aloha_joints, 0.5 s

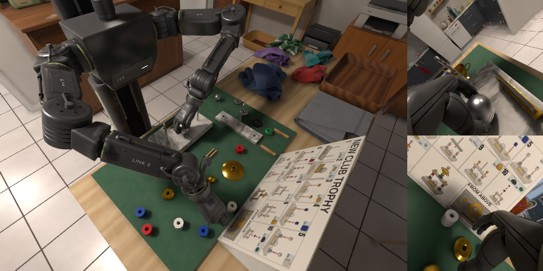R joints 97 24 -120 63 78 -41 52, 704 -166 52, 0 0 -100, 100 0 0, 60, tips 12 3 104, 20 76 106, 6 75 105, -8 33 55, -18 33 50. L joints 102 34 -114 116 103 -34 -17, 404 0 74, 0 0 -100, -1 100 0, 42, tips 13 -10 104, 20 -65 105, 6 -65 105, -8 -36 47, -19 -35 43. Torso joints 643. Base. Camera 777 -321 657, -39 47 -79, 74 67 3
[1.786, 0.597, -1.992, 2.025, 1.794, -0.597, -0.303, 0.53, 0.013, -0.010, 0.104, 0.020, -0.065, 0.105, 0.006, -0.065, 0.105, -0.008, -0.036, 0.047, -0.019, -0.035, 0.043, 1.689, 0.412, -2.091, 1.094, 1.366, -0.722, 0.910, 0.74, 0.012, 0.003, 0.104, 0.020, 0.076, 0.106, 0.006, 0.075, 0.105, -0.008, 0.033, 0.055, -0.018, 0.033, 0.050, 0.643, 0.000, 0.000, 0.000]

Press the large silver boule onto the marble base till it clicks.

[1.774, 0.595, -1.993, 2.015, 1.796, -0.596, -0.316, 0.34, 0.015, -0.034, 0.098, 0.019, -0.054, 0.103, 0.005, -0.054, 0.101, -0.008, -0.036, 0.047, -0.018, -0.035, 0.043, 1.662, 0.401, -2.090, 1.064, 1.364, -0.705, 0.901, 0.65, 0.012, 0.008, 0.104, 0.020, 0.073, 0.106, 0.006, 0.071, 0.105, -0.009, 0.033, 0.055, -0.018, 0.033, 0.049, 0.642, 0.000, 0.000, 0.000]
